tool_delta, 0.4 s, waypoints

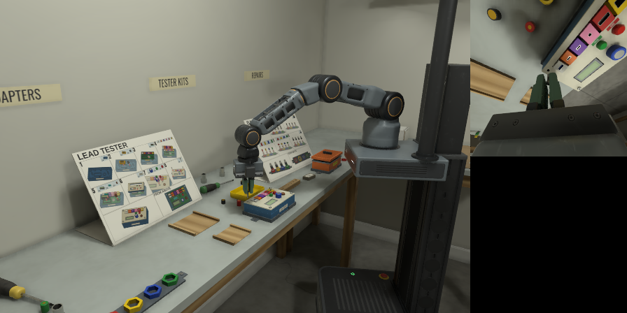R 42 444 1132, 1 100 0, 99 -1 16, 7. Base. Camera 540, 0 28 96, 100 1 0

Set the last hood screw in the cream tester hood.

R501499512500500500493 B500500500
